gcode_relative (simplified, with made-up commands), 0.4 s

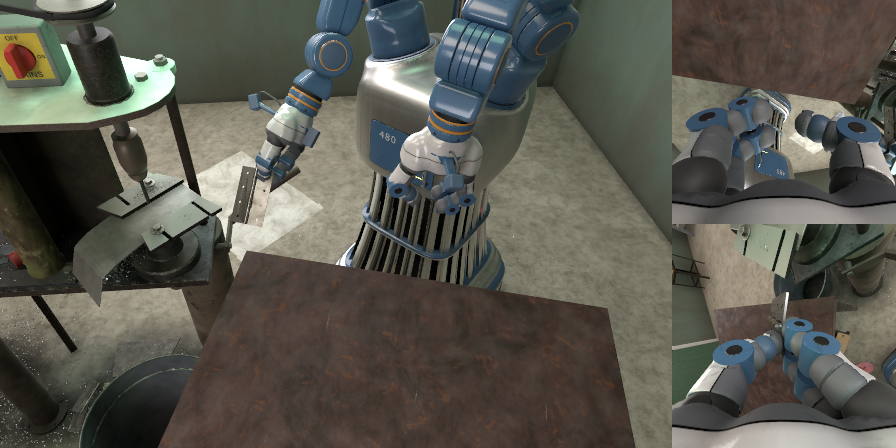R 549 -39 213, 66 -7 -75, -73 -29 -62, 0, tips 0 -11 115, 15 6 119, -15 7 119. L 497 245 276, 9 -8 -99, 69 -72 12, 19, tips 0 21 108, 15 -20 109, -15 -20 109. Camera 1000 496 771, -54 -46 -71, -64 77 0

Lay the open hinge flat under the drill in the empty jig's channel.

T1 G91 G1 X26.0 Y-53.2 Z-5.6 A9.9 B-16.3 C-24.4 S0.0
